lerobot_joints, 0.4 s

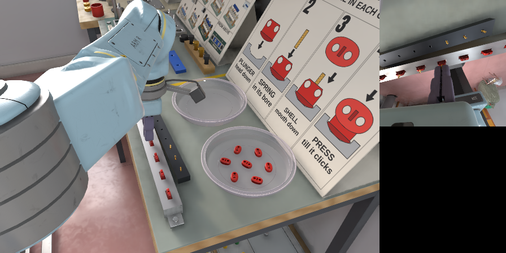R joints 33 78 82 103 137 -106 101, 550 80 51, -10 -10 -99, 1 -100 10, 1. Torso joints 497. Base. Camera 499 -358 445, 22 72 -66, 95 -31 -2
{"j1.pos": 33.1, "j2.pos": 77.6, "j3.pos": 82.4, "j4.pos": 102.9, "j5.pos": 137.0, "j6.pos": -105.5, "j7.pos": 100.7, "grip.pos": 2, "t1.pos": 497.3, "forward.pos": 0.0, "left.pos": 0.0, "turn_left.pos": 0.0}

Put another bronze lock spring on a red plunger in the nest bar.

{"j1.pos": 37.6, "j2.pos": 81.7, "j3.pos": 86.9, "j4.pos": 108.3, "j5.pos": 128.4, "j6.pos": -101.7, "j7.pos": 101.4, "grip.pos": 0, "t1.pos": 497.8, "forward.pos": 0.0, "left.pos": -0.2, "turn_left.pos": 0.0}
